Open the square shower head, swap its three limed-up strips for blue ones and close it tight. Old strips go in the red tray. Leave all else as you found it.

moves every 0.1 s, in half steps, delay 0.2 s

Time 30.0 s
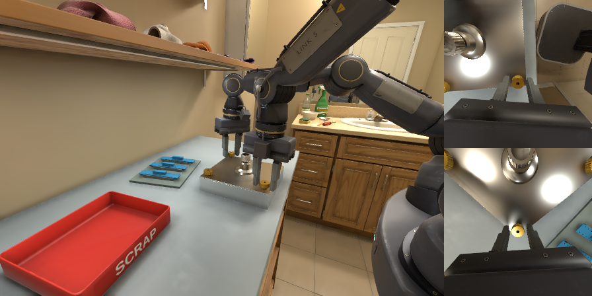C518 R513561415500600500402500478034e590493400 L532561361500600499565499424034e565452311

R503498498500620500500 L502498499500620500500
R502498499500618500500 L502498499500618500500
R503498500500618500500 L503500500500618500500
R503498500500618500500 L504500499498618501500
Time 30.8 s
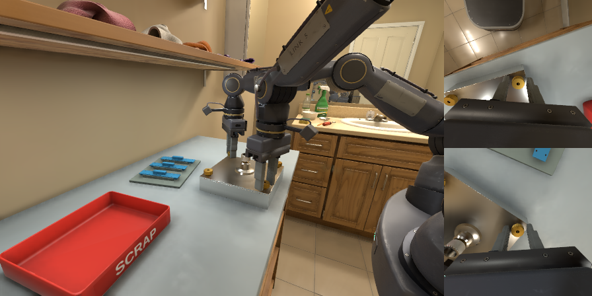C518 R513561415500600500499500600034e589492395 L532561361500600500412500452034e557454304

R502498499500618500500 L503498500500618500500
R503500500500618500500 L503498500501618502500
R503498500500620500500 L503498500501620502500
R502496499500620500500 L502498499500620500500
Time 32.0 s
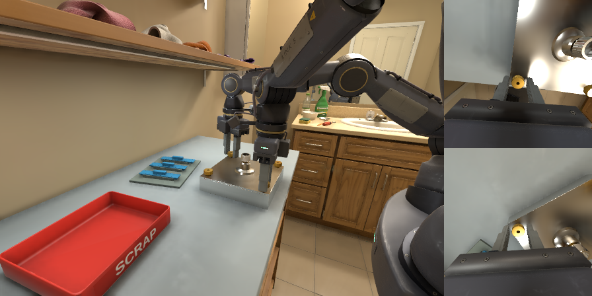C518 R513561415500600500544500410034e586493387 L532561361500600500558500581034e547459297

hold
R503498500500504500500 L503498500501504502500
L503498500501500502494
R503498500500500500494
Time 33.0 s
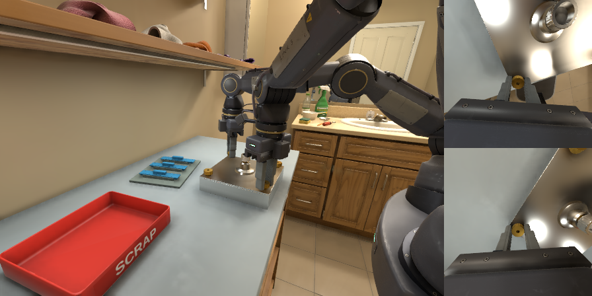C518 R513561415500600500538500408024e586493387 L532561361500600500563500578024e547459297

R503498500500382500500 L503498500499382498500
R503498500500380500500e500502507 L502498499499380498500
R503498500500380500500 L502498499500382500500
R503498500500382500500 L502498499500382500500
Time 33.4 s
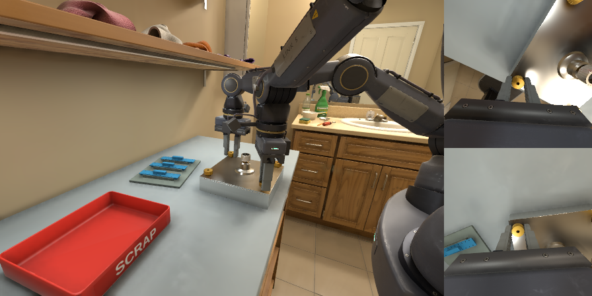C518 R513561415500600500596500472024e587493389 L532561361500600500479500598024e550457299

R503498500498380501500 L502498499500380500500
R503498500498382501500 L503498498500382500500
R503498500500382500500 L503498498500382500500
R503498500501382502500 L503498498499382498500
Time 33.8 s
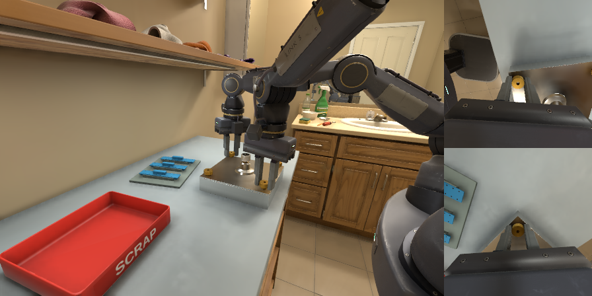C518 R514561415500600500581500558024e588492392 L532561361500600500410500544024e554455302

R501498502501382502500 L503498498499380498500
R503498500500380500500 L503498498500378500500
R503498500500378500500 L504498499500378500500
R502498499500380500500 L504498499499380498500
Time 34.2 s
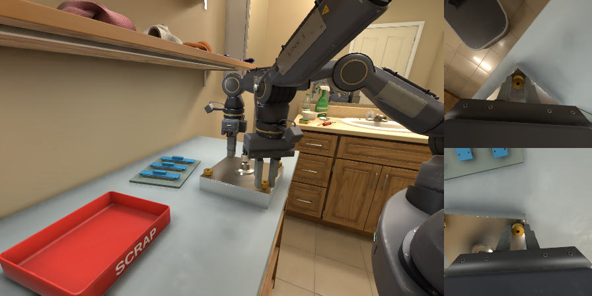C518 R514561415500600500507500600024e589492395 L532561361500600500409500458024e557454304

R502498499498380501500 L504498499499380498500
R502498499498378501500 L504498499500380500500e521494519
R502498499498378501500 L503498500500380500500
R502498499501380502500 L503498500500380500500
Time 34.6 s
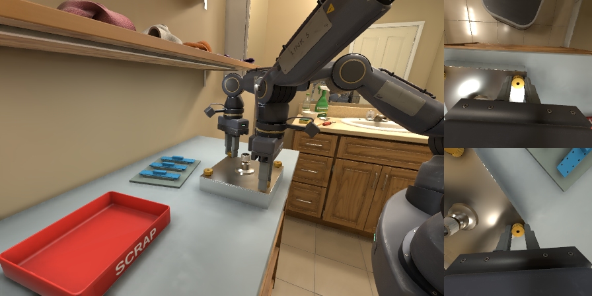C518 R514561415500600500426500568024e590493398 L532561361500600500476500403024e561453307

R502498499501380502500 L502498499500380500500
R503498500500382500500 L503498498500382500500
R503498500500380500500 L502498499500380500500
R503498498498392501500 L503498500500392500500
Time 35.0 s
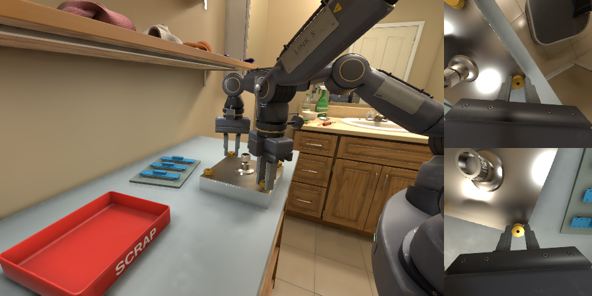C518 R513561415500600500401500484024e590494400 L532561361500600499561499421024e565452311

R503496498498430501500 L503496500501430502500
R503494500500476500500 L502494499501476502500
hold
hold
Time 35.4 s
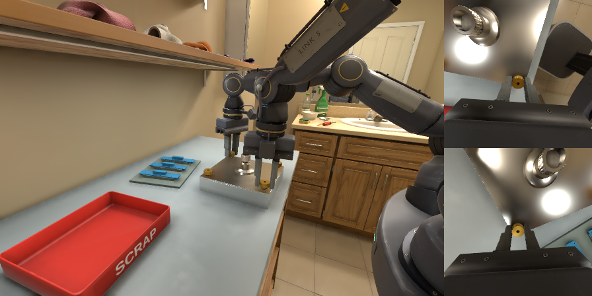C518 R513561415500600499431499428024e591494402 L532560361500600500596500473024e569451313

R502498499500500500500
hold
hold
R504498499
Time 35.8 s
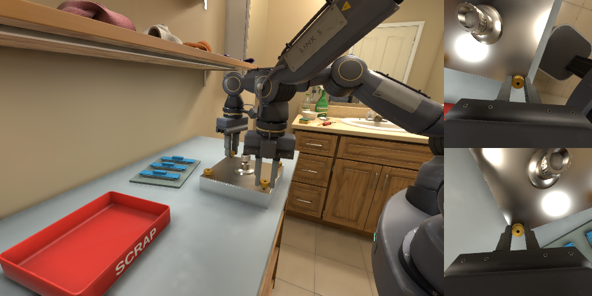C518 R513560415500600500431500428024e590494402 L532560361500600500596500473024e568451313

hold
R504490502500506500500 L500488497500504500500
R506474501500516500500 L499472491500510500500
R512472503500538500500 L490472470500532500500
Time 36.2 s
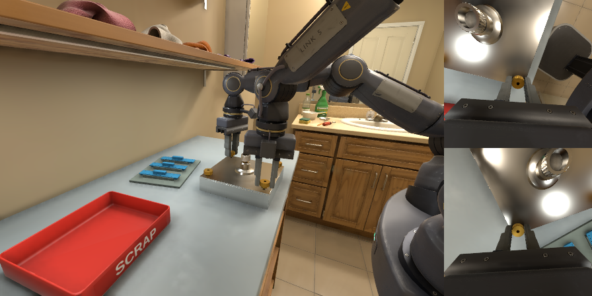C518 R514560415500600500430500429024e591494402 L532559361500600500596500472024e569451312

R518484507500570500500 L475486442500566500500
R521500509500592500500e511476495 L464504420498592501500
R523506511500602500500 L459514411498604501500
R525508511500602500500 L461516410500604500500
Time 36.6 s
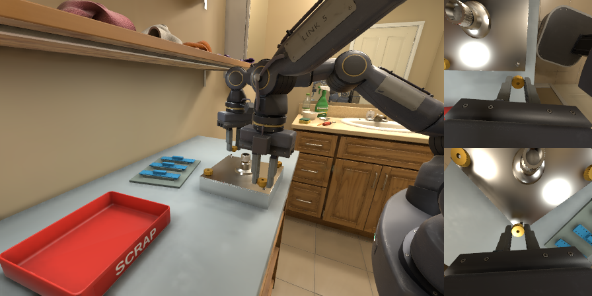C518 R516557417500600500405500469024e593489401 L526557350500600500575500434024e566450301

R524510512500600500500 L461516410500606500500
R523510511500598500500 L462516411498604501500
R523510511500596500500 L463516413498602501500
R523512511499596498500 L463516416498602501500
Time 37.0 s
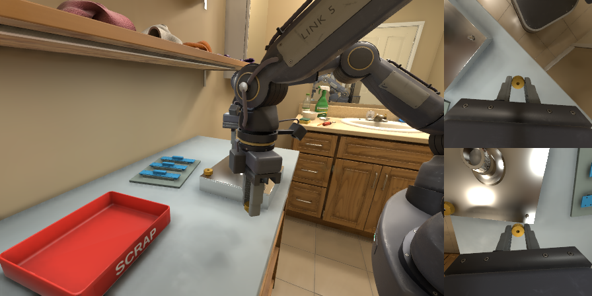C518 R521559419500600500410500543024e596484400 L517561330501600500506500400024e564451291

R523514511499596498500 L461516417500600503500
R523518511500594500500 L463516416498600501500
R523520511500594500500 L464516417498598501500
R523524511500592500500 L465518422498594501500
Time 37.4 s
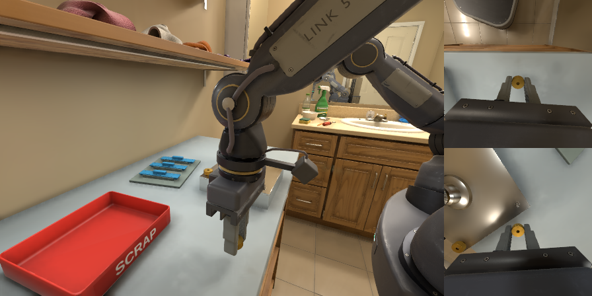C518 R525563422500600500461500592024e597481399 L509565311500600500436500423024e561453287

R519532509500580500500 L473522436498578501500
R515536507500562500500e489508485 L480524453500556500500
R510534503500534500500 L491524474500530500500
R506524501500512500512 L499520491498512501512
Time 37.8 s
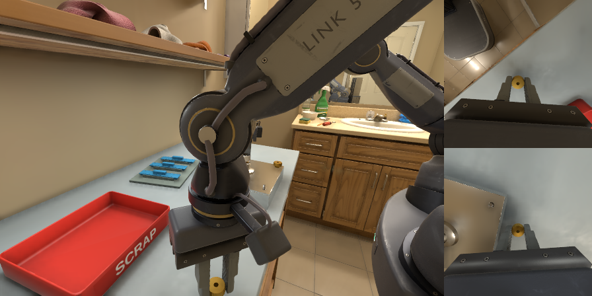C518 R529571424500600500522500598024e596481396 L502571296501600500404501472024e556455286

R504512502 L503510500
L503502500
L503498500501500502500
hold
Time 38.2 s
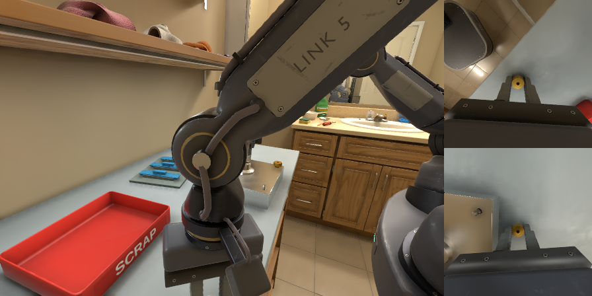C518 R529573424500600500524500597031e596482396 L502573296500600499403500475028e554456287

hold
hold
hold
R503478500 L501478502
R503456498500506500500 L501458509500506500500
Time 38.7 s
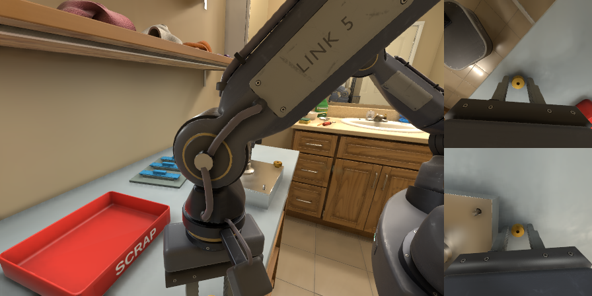C518 R529573424500600500524500597036e596482396 L502573296500600500403500475036e554456286

R512442489500536500500 L499456543500536500500
R519440479500570500500 L496464582500568500500
R522452472500592500500 L495474608499588498500
R525470469500600500500 L495482618500596500500
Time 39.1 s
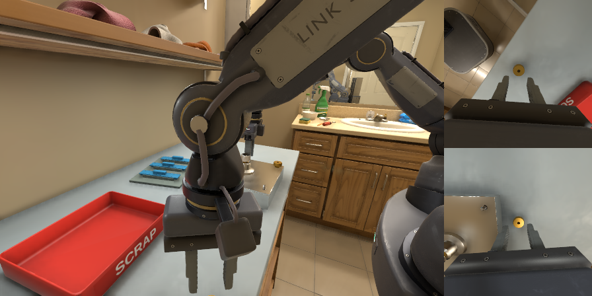C518 R531562421500600500549500587036e599476392 L501565305500600500400500501036e558455286

R526482468500606500500 L494484621500598500500
R526486468499608498500 L495484622500600500500
R526490468499608498500 L494484624501600502500
R526494471500606500500e504488445 L494484624501600502497e463520554
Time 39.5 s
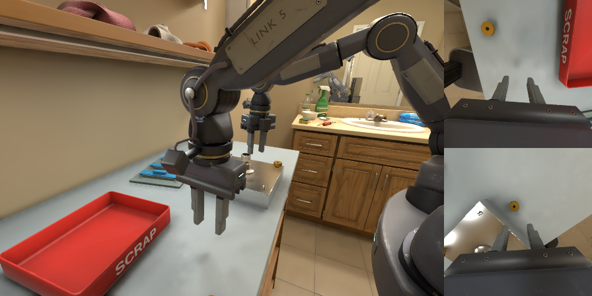C518 R536557415500600500596500528036e602471382 L499561331500600499427501568036e551457294

R526494468500606500500e505492442 L495484622500600500500e464524559
R526496468500608500497e504494445 L494484621500600500500e462532560
R526496468500606500500e505498446 L495484615502596499500
R526494468500606500500e504500445 L496484610503590500500
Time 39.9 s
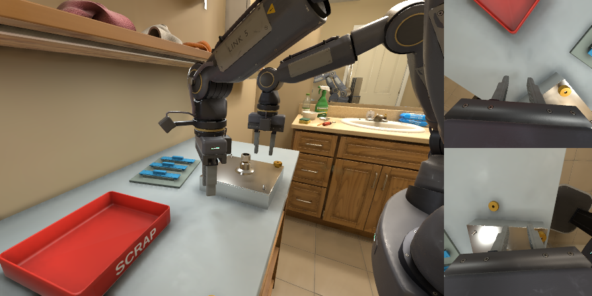C518 R542556407500600500581500442035e604468370 L497558361500600499503501600033e543463306

R526494468499608498500 L496488590501574502500
R526496468499608498500 L497492564501554502500
R526496468500608500500 L500494534500530500500
R524496472502598499500 L501496509
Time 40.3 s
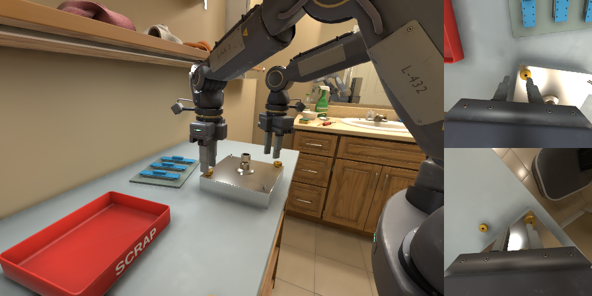C518 R546556401500600499523499403033e606468358 L496556378500600500548500588033e537470316

R517496483500562500500
R508498494500522500500
R503500500
hold
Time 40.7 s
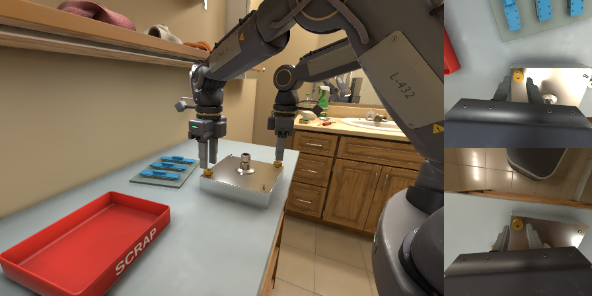C518 R550555397500600500476500403033e607469350 L496555379500600499551500586033e536470317

hold
hold
R503516500 L503514500501502502500
R503532500 L503530500
R503532500 L503530500
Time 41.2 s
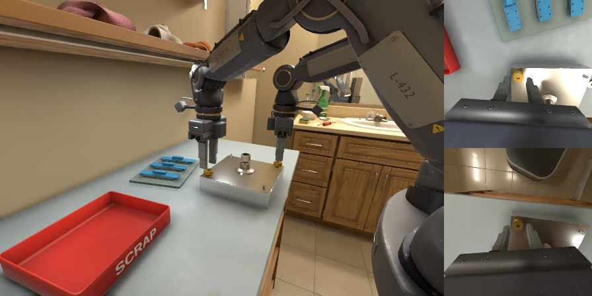C518 R549555397500600500477500403033e606470351 L496556379500600500551500586033e536470317

R502518499 L503518500
R503508500 L503508500
hold
hold
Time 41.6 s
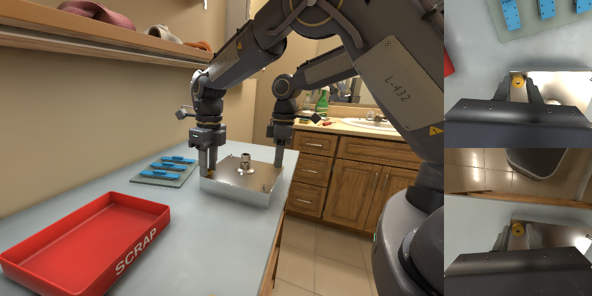C518 R549561397500600500477500403033e604471351 L496562379500600500552500586033e535472318

R503498500500500500480 L504498499500500500480
hold
R502500499 L503498500
hold
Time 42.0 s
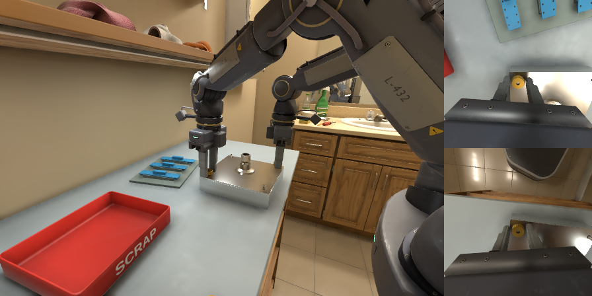C518 R549562397500600500477500403025e604471351 L496562379500600500552500586033e535472318

hold
hold
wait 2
R502500499500450500500 L503498500500450500500
R502500499500400500500e510482530 L503498500500400500500
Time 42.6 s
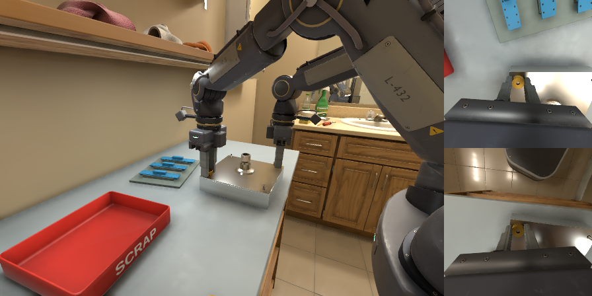C518 R549562397500600500477500403024e604471351 L496562379500600500552500586024e535472318

R502500499498382501500 L503498500500382500500
R502500499498380501500 L503498500500382500500
R502500499498380501500 L502498499502382499500
R502500499498382501500 L502498499502382499500
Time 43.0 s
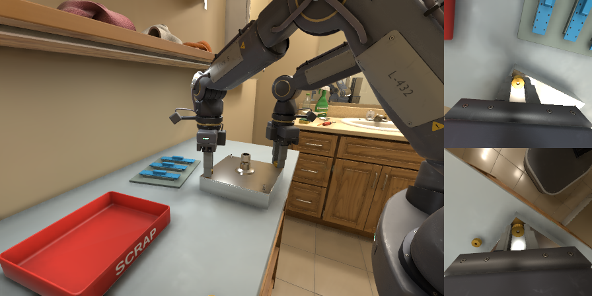C518 R549562397500600500555500416024e607466359 L496562379500600500473500596024e539470322

R503500498498382501500 L502498499500382500500
R503500498498380501500 L502498499500380500500
R503500498498378501500e510490545 L502498499500378500500e525494531
R503500498500382500500 L502498499500380500500
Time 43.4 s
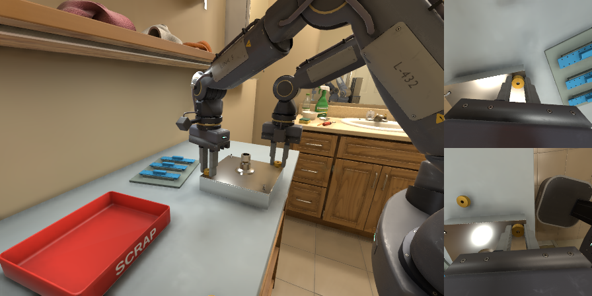C518 R549562397500600500598500479024e611462369 L496562379500600500413500550024e543468326

R503500498500382500500 L502498499500382500500
R503500498499380498500 L502498499500382500500
R503500498499382498500 L502498499500382500500
R504500499499380498500 L502498499502378499500
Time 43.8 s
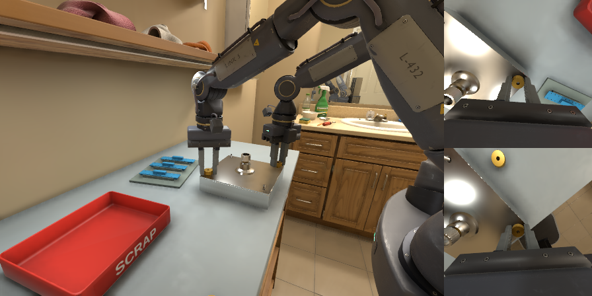C518 R549562397500600500578500563024e613461378 L496562379500600500407500464024e548467331

R504500499500382500500 L502498499502382499500
R504500499500380500500 L502498499502380499500
R504500499499382498500 L502498499502382499500
R504500499499380498500e504506536 L502498499502380499500e524510537
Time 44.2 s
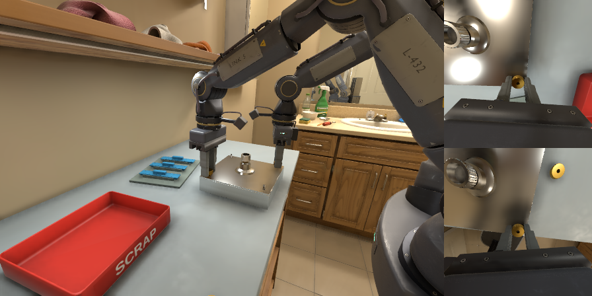C518 R549562397500600500499500600024e616461388 L496562379500600500470500404024e553467337

R504500499500382500500 L502498499500382500500
R504500499500380500500 L502498499500380500500
R504500499500380500500 L502498499500380500500
R504500499500380500500 L502498499500380500500
